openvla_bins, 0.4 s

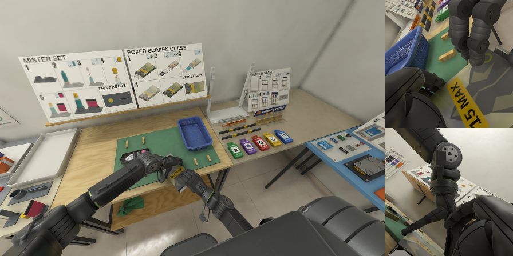R -41 247 608, -62 3 78, -44 -84 -32, 43, tips 13 12 104, 18 68 105, 4 68 105, -11 68 103, -23 70 92. L -96 224 678, 0 71 70, -74 47 -47, 81, tips 13 14 102, 18 -91 103, 3 -90 105, -11 -91 102, -23 -85 87. Base. Camera 663, 0 -71 -71

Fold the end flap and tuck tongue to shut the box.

136 139 125 128 128 128 146 128 127 128 128 128 128 128 128 128 128 128 128 128 128 128 128 128 128 128 128 128 242 127 128 128 128 128 128 128 128 128 129 128 128 128 128 128 128 128 128
